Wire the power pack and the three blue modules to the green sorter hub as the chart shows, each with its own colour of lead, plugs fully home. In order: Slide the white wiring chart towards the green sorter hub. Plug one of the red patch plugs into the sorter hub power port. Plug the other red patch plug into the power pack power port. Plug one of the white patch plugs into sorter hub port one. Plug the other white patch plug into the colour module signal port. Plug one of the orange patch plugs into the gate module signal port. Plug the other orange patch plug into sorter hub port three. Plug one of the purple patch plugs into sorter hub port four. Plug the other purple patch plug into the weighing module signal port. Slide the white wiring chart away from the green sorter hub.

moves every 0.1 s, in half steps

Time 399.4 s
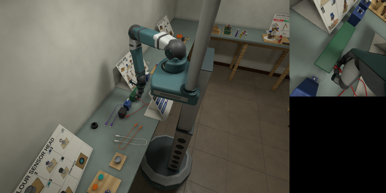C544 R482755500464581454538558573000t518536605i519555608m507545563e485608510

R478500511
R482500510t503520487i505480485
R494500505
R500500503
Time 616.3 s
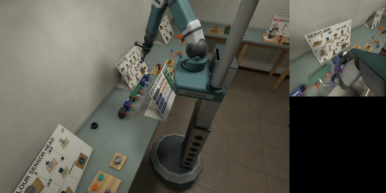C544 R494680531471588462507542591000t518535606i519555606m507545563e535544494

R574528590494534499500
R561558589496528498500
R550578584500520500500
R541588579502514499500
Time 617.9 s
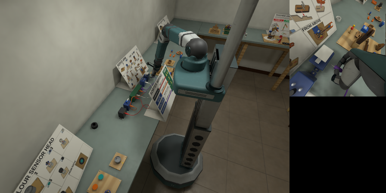C544 R518753574463588471532541585000t518535605i519555606m507545563e543615529

hold
hold
R501500502
hold
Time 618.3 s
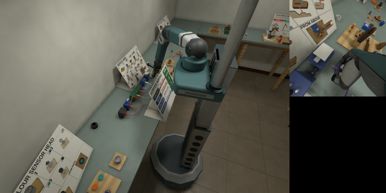C544 R518755574463589472533541585000t518535605i519555606m507545563e543616529

hold
hold
R498500501506500501500
R497500502510502503500
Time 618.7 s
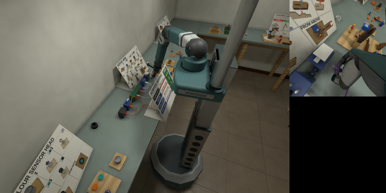C544 R518755574462589474532539586000t518535605i519555606m507545563e543617529

R495500503511502505500
R495498503511502505500
R496500501511500505500
R496500501511500505500
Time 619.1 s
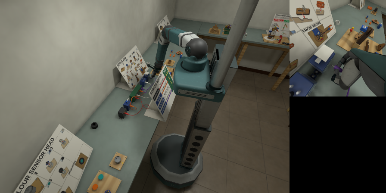C544 R517755575459589481532533589000t518535605i519555606m507545563e543617529

hold
hold
R500500500
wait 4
R497500502
R494502502501500502500
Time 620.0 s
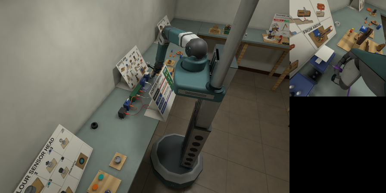C544 R516755575459589483532532589000t518535605i519555606m507545563e542617528

R491502501
R491502501502502503500
R494500502
hold
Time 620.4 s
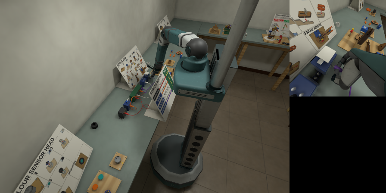C544 R515755576457589484532532589000t518535605i519555607m507545563e542618528

hold
hold
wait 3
R496500501
R494500502500500500500
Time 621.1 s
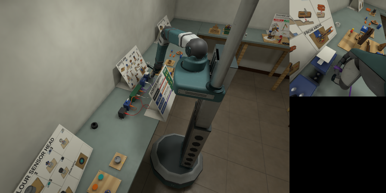C544 R515755576457589484532532589000t518535605i519555607m507545563e542618528

R491500504
R486500505501500502500
R485500506
R485500506501500502500
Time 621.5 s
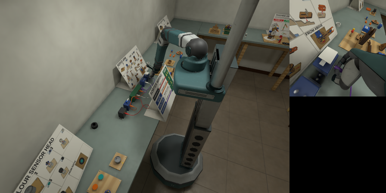C544 R513756576456588484533532589000t517535605i519555606m507545563e541619528

R483498507
R483498507
R485498506t503520487i504481487
hold
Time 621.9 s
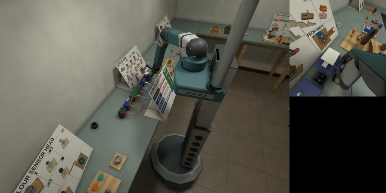C544 R512756577455588485533532589000t516536605i519556607m507545563e540619527

R497498502
R501498502
R504498502
hold
